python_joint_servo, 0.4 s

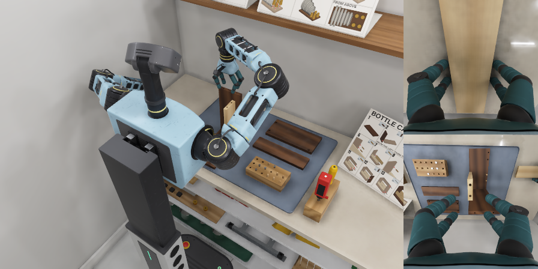R joints 118 12 -102 82 118 -89 -24, 460 6 394, 0 0 -100, -2 100 0, 50, tips 18 -33 131, 19 33 131, -19 34 131, -19 -33 131. L joints 57 70 -93 80 84 -54 13, 422 459 14, 1 0 -100, -100 0 -1, 75, tips 18 45 131, 19 -46 131, -19 -47 131, -19 47 131. Torso joints 855. Base. Camera -505 -671 1291, 53 47 -71, 60 -80 -8
right.servo_j([2.066, 0.207, -1.781, 1.430, 2.063, -1.549, -0.426])
right.gripper.move(0.050)
right.move_thumb(0.018, -0.033, 0.131)
right.move_index(0.019, 0.033, 0.131)
right.move_middle(-0.019, 0.034, 0.131)
right.move_ring(-0.019, -0.033, 0.131)
left.servo_j([0.997, 1.214, -1.629, 1.392, 1.458, -0.942, 0.225])
left.gripper.move(0.075)
left.move_thumb(0.018, 0.045, 0.131)
left.move_index(0.019, -0.046, 0.131)
left.move_middle(-0.019, -0.047, 0.131)
left.move_ring(-0.019, 0.047, 0.131)
torso.move(0.855)
base.move(0.000, 0.000, 0.000)

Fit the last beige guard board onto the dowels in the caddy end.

right.gripper.move(0.051)
left.gripper.move(0.048)
left.move_thumb(0.018, -0.001, 0.117)
left.move_index(0.019, 0.018, 0.103)
left.move_middle(-0.019, 0.017, 0.105)
left.move_ring(-0.019, -0.016, 0.105)
